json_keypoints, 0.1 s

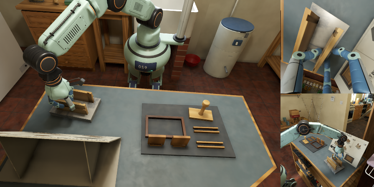R 517 -310 84, -10 2 -100, 99 -12 -10, 34, tips 0 -25 146, 21 13 147, -21 13 146. Base. Camera 944 25 655, -68 -4 -73, -9 100 3
{"arm": {"points": [528.2, -312.2, 203.2, 490.1, -306.6, 86.4, 543.0, -313.2, 81.1], "thumb": [0.0, -25.0, 146.2], "index": [20.9, 12.6, 146.7], "middle": [-21.3, 12.6, 146.3]}, "base": [0.0, 0.0, 0.000]}

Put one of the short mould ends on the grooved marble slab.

{"arm": {"points": [528.4, -311.8, 209.2, 490.3, -306.2, 92.4, 543.4, -312.8, 87.1], "thumb": [0.0, -24.8, 146.2], "index": [21.0, 12.6, 146.8], "middle": [-21.5, 12.6, 146.4]}, "base": [-0.2, 0.2, 0.000]}
